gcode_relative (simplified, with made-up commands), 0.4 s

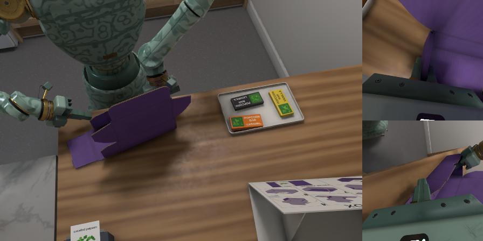R 442 -154 43, 10 76 -64, 9 63 77, 0. L 536 109 26, 53 3 -85, 3 -100 -1, 9. Base. Camera 1046 -54 876, -47 19 -86, 40 92 -2

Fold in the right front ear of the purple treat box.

T1 G91 G1 X44.4 Y5.2 Z-9.5 A0.3 B0.0 C0.2 S0.3
T2 G91 G1 X0.0 Y0.0 Z0.0 A0.0 B0.0 C0.0 S0.0
